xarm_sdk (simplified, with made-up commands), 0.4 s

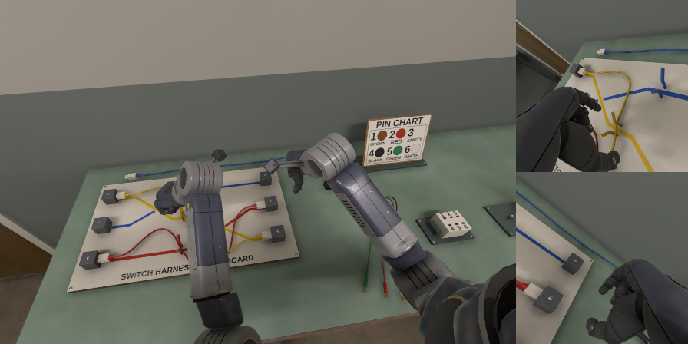R 510 -174 122, 0 0 -100, 100 0 0, 24, tips 15 20 124, 15 74 126, 6 43 74, -10 40 66, -21 39 60. L 495 135 77, 0 0 -100, -57 -82 0, 42, tips 15 -13 124, 15 -96 125, 6 -44 74, -10 -40 66, -21 -39 59. Base. Head -9 49. Camera 110 -13 641, 65 -10 -75, -15 -99 0
right.set_servo_cartesian([510.2, -173.5, 121.8, 180.0, 0.1, 90.2])
right.set_gripper_position(214)
right.move_thumb(15.1, 19.6, 124.1)
right.move_index(15.1, 74.3, 125.7)
right.move_middle(6.3, 43.2, 74.1)
right.move_ring(-9.6, 40.3, 66.0)
right.move_little(-21.4, 38.9, 59.5)
left.set_servo_cartesian([495.4, 134.9, 77.4, 179.9, -0.2, -35.0])
left.set_gripper_position(370)
left.move_thumb(15.0, -13.2, 124.4)
left.move_index(15.5, -96.4, 125.3)
left.move_middle(6.1, -43.6, 74.3)
left.move_ring(-10.1, -40.4, 66.2)
left.move_little(-21.4, -38.8, 59.4)
base.move(0.0, 0.0, 0.0)
head.move(-8.7, 48.7)

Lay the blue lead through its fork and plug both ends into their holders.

right.set_servo_cartesian([552.7, -193.6, 119.3, 180.0, 0.1, 90.2])
right.move_thumb(15.5, 19.2, 124.0)
right.move_index(15.0, 74.1, 125.6)
right.move_middle(6.2, 43.3, 74.3)
right.move_ring(-9.6, 40.4, 66.2)
right.move_little(-21.1, 39.0, 59.9)
left.set_servo_cartesian([540.6, 182.3, 113.2, 180.0, -0.4, -47.6])
left.set_gripper_position(270)
left.move_thumb(15.0, -18.6, 124.4)
left.move_index(15.0, -82.4, 125.3)
left.move_middle(6.2, -43.6, 74.4)
left.move_ring(-10.0, -39.5, 66.1)
left.move_little(-20.6, -38.9, 59.4)
head.move(-8.8, 48.7)
